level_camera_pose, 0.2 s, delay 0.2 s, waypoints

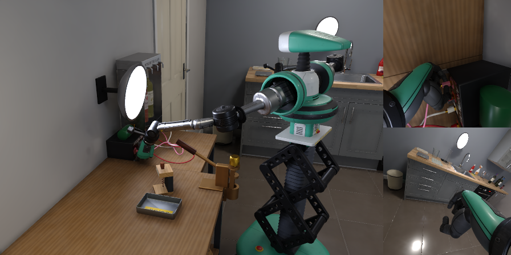R 619 520 2158, -2 94 35, 60 -27 75, 12, tips 17 28 106, 17 66 107, 7 43 74, -10 40 66, -21 39 59. L -257 678 1394, -38 38 84, 12 -89 45, 0, tips 16 -38 105, 18 -60 109, 6 -45 63, -10 -43 56, -22 -42 51. Base. Camera 720, 1 37 93, 100 -2 0
R655630790498594535560473575012t500500500i500500500m500500500r500500500l500500500 L436669599462538584512411545000t500500500i500500500m500500500r500500500l500500500 B500500500

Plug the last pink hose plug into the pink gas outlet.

R655630790498593536560472575013m500500499 L436670598462537585512411545001t500501500i500499500l500499500
